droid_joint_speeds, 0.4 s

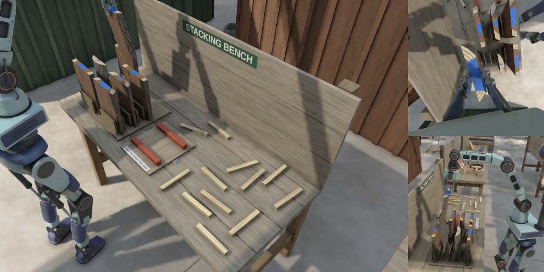R joints -3 25 -15 64 6 82 96, 604 -77 531, 17 -5 -98, -94 29 -18, 23. Torso joints 446. Base. Camera -470 -1215 1144, 63 36 -69, 51 -86 1

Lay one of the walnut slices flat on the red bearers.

[0.29, -0.31, -0.10, 0.53, 0.04, -0.48, -0.44, 1.00, 0.000, 0.000, 0.000, 0.000]
